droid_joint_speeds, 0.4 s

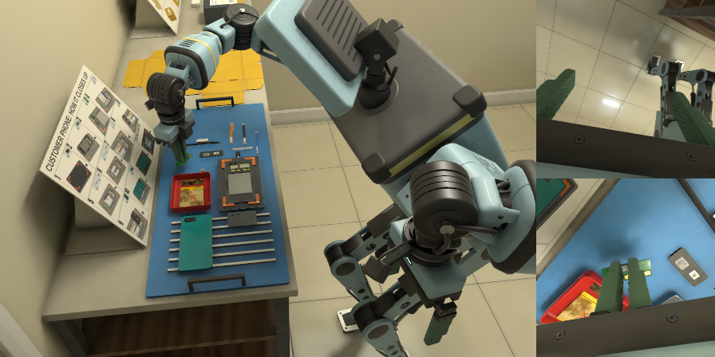R joints 147 43 -113 94 -74 83 88, 560 -258 875, 0 0 -100, -67 -74 0, 8. L joints 70 125 -5 122 133 -101 24, 279 425 1067, 0 0 -100, 0 -100 0, 110. Torso joints 289. Base. Camera 557 736 1662, -17 -72 -68, -96 27 -4

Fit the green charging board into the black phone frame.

[0.00, -0.09, 0.11, 0.30, 0.00, -0.01, -0.78, 1.00, 0.00, 0.00, 0.00, 0.00, 0.00, 0.00, 0.00, 0.00, 0.000, 0.000, 0.000, 0.000]
